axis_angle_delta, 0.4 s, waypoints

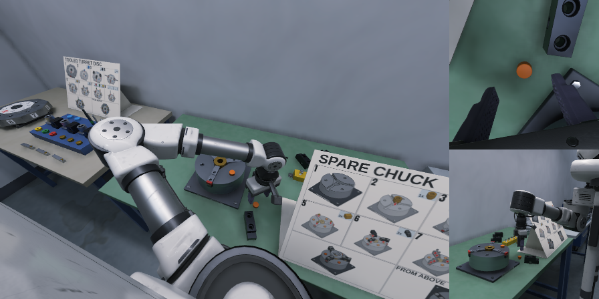R 560 8 85, 0 0 -100, -71 71 0, 62. Base. Camera 247 29 614, 67 25 -70, 35 -94 0

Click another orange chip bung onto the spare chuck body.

position: 0.1 0.1 -4.4; gripper: 4.5
base: 0.1 0.0 0.0
